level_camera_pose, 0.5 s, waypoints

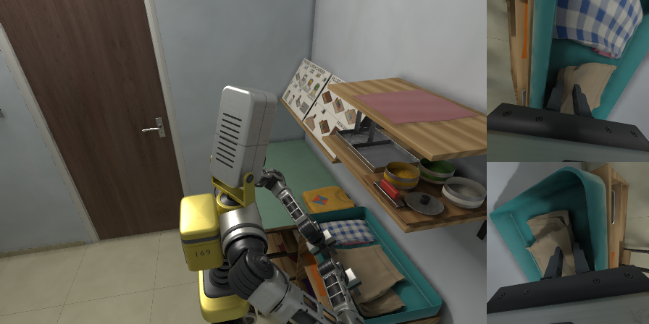R 365 987 622, 57 82 10, -81 57 -14, 20. L 331 984 807, 56 82 9, 81 -57 13, 20. Base. Camera 1826, -3 53 85, 100 5 0
R591747406557582510419557486020 L583746452556582509581443513020 B500500500

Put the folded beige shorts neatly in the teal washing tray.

R587740405557582510419557486020 L579739451
